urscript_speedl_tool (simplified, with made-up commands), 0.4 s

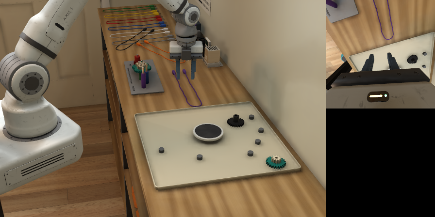R 72 696 1460, 0 100 1, 100 0 -1, 39. Base. Camera 837, 0 49 87, 100 1 0

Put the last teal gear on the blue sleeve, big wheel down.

speedl(in_tool([-0.189, 0.144, 0.018, -0.01, 0.00, 0.09]), a=5)
rq_move(163)
set_base([0.000, 0.000, 0.000])
